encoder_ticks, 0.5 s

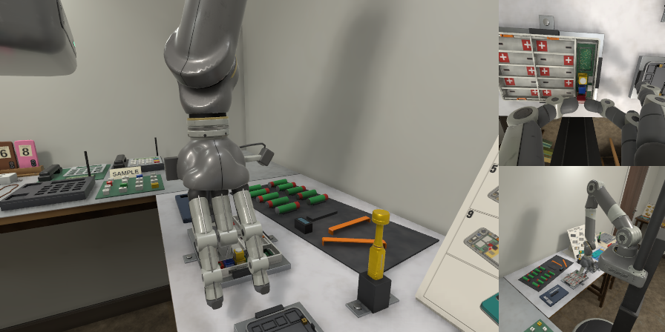R joints 20 53 9 143 35 -21 59, 317 -55 48, -1 -3 -100, -13 -99 3, 9, tips 0 -18 158, 30 102 173, 0 14 160, -30 100 174. Torso joints 972. Camera 184 -407 270, 47 85 -24, 87 -49 -3
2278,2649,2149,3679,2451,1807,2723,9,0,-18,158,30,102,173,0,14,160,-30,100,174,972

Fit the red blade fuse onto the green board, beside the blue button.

2284,2660,2149,3672,2446,1802,2723,0,0,-15,157,30,102,173,0,10,158,-30,100,174,972
